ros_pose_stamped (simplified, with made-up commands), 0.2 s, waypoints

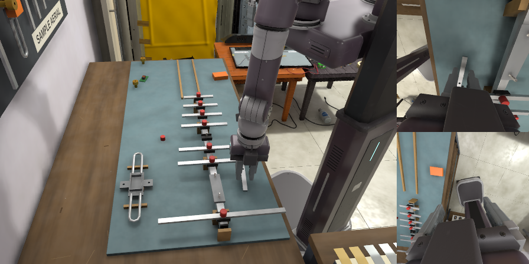R 343 67 260, 0 0 -100, 0 -100 0, 94. L -103 470 41, 1 -1 -100, 55 84 0, 25. Base. Camera -537 903 667, 66 -42 -63, -53 -85 2
right_pose: {position: {x: 0.3429, y: 0.0670, z: 0.2601}, orientation: {x: 1.000, y: 0.000, z: 0.000, w: 0.001}}
right_gripper: {position: 0.0940}
left_pose: {position: {x: -0.1033, y: 0.4703, z: 0.0412}, orientation: {x: 0.286, y: 0.958, z: -0.003, w: 0.006}}
left_gripper: {position: 0.0250}
base: {forward: 0.0000, left: 0.0000, turn_left: 0.000}

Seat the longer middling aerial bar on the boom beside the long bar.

right_pose: {position: {x: 0.3429, y: 0.0674, z: 0.2601}, orientation: {x: 1.000, y: 0.000, z: 0.000, w: 0.001}}
left_pose: {position: {x: -0.1029, y: 0.4705, z: 0.0262}, orientation: {x: 0.286, y: 0.958, z: -0.007, w: 0.003}}
